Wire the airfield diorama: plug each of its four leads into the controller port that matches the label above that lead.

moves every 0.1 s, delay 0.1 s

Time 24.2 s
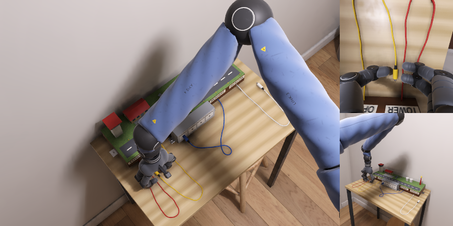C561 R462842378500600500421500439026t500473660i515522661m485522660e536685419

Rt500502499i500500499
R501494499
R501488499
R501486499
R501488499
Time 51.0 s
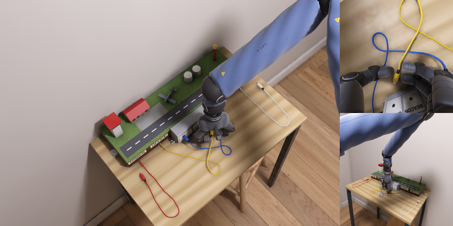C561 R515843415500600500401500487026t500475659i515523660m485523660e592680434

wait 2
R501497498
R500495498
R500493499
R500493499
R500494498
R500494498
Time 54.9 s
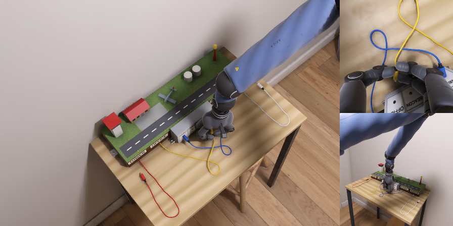C561 R515841417487599499402487484002t500485659i515507660m485513661e600675432

R505488501503486498500e494489494
R505489502504486497500
R505490502504488497500
R505492503503489498500
R506494503502490498500
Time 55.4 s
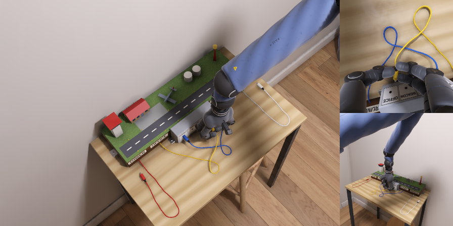C561 R517836418491600503408493461002t500485659i515507660m485513661e598669428

R506496503502491498500
R506497504503491498500
R506498504503490499500
R506499505503490499500
R505500507502492498500
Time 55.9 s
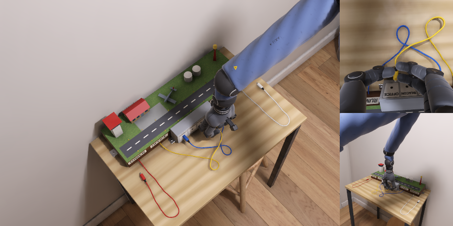C561 R519836421493600506417497444002t500485659i515507660m485513661e596666427

R504501510501495499500
R502501509
R501500505
R500499501
R500499499501500500500
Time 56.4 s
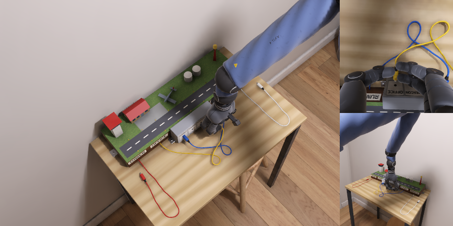C561 R520837425494600507421499439002t500485659i515507660m485513661e596666427

hold
R501498499
hold
hold
hold
R499499501
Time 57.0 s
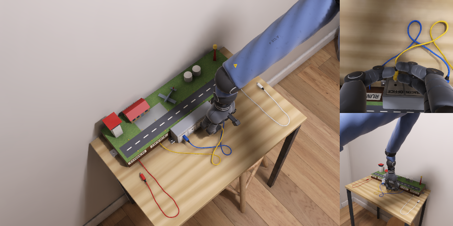C561 R520837425494600508421500439002t500485659i515507660m485513661e596666427

R498498503501499500500
R498498504
R498498504501499501500
R498498503
R498498503
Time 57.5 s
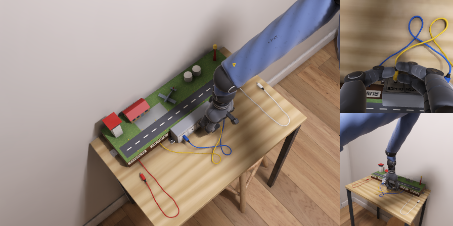C561 R518837427493599509421500438002t500485659i515507660m485513661e596667427

R499498502500500500500
Re496502501
hold
hold
hold
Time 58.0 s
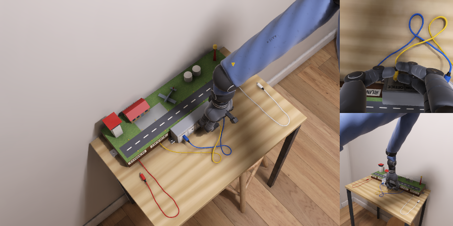C561 R518837428493599508421500438002t500485659i515507660m485513661e595666427

R500499500
R499499501
R498498502
R498498503
R497498504
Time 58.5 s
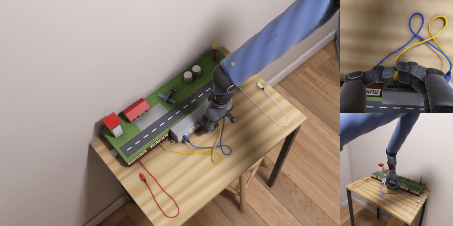C561 R518837428493599508421500438002t500485659i515507661m485513661e595667427

R496498505
R496498506
R495498507
R496498506
R495498507
